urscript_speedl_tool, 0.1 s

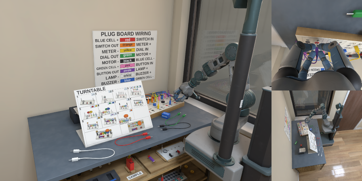R 322 533 1372, -46 78 41, -88 -43 -17, 16, tips 0 -18 158, 18 0 158, 0 18 158, -17 0 157. Base. Camera 610, 1 33 94, 100 -2 0

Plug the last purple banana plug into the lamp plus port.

speedl(in_tool([0.008, -0.010, 0.016, 0.00, 0.00, 0.00]), a=5)
rq_move(252)
set_thumb([0.000, 0.000, 0.000])
set_index([0.000, 0.000, 0.000])
set_middle([0.000, 0.000, 0.000])
set_ring([0.000, 0.000, 0.000])
set_base([0.000, 0.000, 0.00])
